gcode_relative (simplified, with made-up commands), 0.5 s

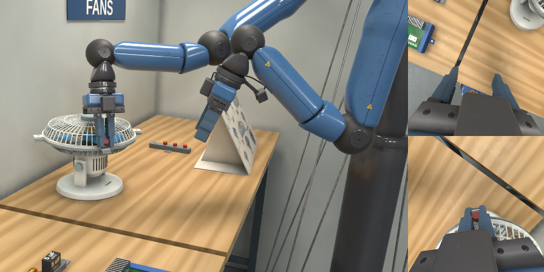R 658 -29 1032, -6 24 -97, 96 28 1, 14. L 445 122 1108, 36 -9 -93, -24 -97 0, 66. Base. Camera 691 1083 1376, -24 -93 -27, -97 23 8

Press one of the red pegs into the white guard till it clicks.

T1 G91 G1 X0.4 Y-1.6 Z10.9 A0.0 B0.0 C0.0 S0.1
